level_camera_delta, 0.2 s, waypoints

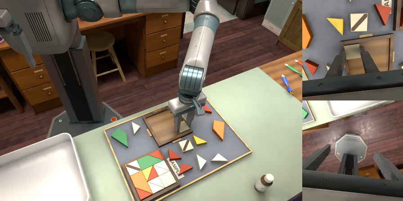R -444 457 545, 0 100 0, -100 0 -4, 128. L 126 736 498, 0 100 0, -90 0 -44, 42. Base. Camera 776, 0 76 65, 100 0 0

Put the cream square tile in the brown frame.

R500500500500500500500 L500500500500502501495 B500500500
